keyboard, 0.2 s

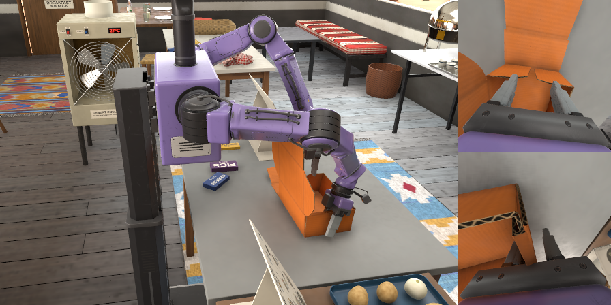R 322 818 1087, -28 93 -24, 29 -16 -94, 34. L 280 747 1329, 1 100 0, 98 -1 21, 68. Base. Camera 842, 1 45 89, 100 -1 0

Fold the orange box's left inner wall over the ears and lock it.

R> a1 r5 w3 i2 e1 x1 L> z2
